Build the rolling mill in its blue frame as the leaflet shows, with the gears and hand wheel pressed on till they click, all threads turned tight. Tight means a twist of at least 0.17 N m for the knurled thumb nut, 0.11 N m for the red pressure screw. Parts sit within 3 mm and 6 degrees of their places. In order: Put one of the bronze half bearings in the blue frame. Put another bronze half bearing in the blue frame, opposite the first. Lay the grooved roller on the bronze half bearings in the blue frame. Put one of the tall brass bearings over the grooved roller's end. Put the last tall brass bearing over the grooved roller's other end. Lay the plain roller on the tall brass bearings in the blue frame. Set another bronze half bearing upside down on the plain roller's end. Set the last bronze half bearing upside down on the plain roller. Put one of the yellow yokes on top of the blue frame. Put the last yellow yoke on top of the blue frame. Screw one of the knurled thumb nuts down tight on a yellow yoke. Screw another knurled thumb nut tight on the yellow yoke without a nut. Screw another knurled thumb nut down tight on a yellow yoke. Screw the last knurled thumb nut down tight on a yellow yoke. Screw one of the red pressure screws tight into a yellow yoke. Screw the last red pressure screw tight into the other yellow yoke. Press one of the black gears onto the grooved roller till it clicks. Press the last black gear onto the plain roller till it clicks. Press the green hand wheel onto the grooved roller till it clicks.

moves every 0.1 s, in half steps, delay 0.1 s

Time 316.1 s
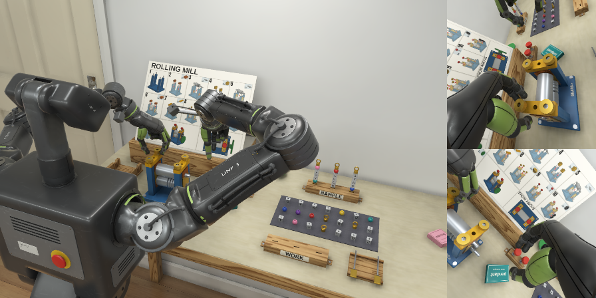C530 R492650506500600499509501600034t514522625i523571625m506571626r490541566l478539560e536594419 L448663525501600500401501483030t514474624i523430625m506428626r490459566l479461559e349637519

L527498564t501500500i500501500m500503500
L480500573m500501500e490496499
Re501500502 L436502546t490496500e448500491
L435500495t486491499
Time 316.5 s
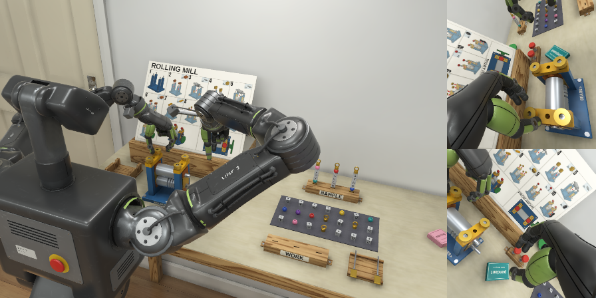C530 R492650504500600500509500600034t514522625i523571625m506571626r490541566l478539560e535594419 L450662534500600500401500483032t522480625i524433625m506433625r490459566l479461559e356637520

L472500433
L518498420t500499500
L555498448t501501500i501514498
L557498498i500508499
